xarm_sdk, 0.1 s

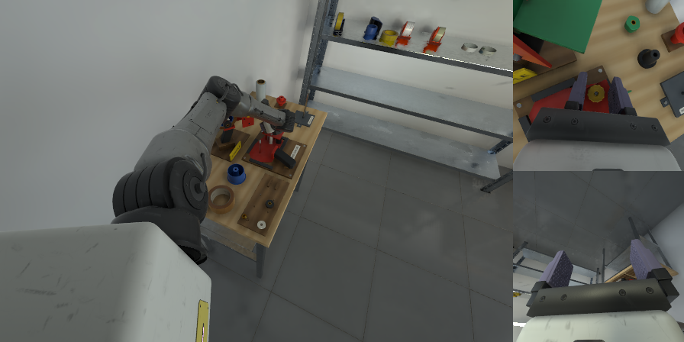R 596 -165 423, 7 9 -99, -98 -16 -8, 94. L 268 826 102, -34 66 -67, 88 47 0, 36. Base. Head 86 54. Camera 165 73 788, 4 58 -81, 100 -7 0
right.set_servo_cartesian([596.4, -164.9, 422.8, -175.3, 4.7, -80.3])
right.set_gripper_position(850)
left.set_servo_cartesian([267.8, 825.8, 101.7, 179.6, -47.9, 118.3])
left.set_gripper_position(328)
base.move(0.0, 0.0, 0.0)
head.move(85.9, 54.4)

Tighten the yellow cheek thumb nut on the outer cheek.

right.set_servo_cartesian([596.3, -164.9, 422.7, -175.3, 4.8, -80.3])
left.set_servo_cartesian([266.0, 823.8, 100.6, 179.5, -48.0, 138.5])
left.set_gripper_position(3)
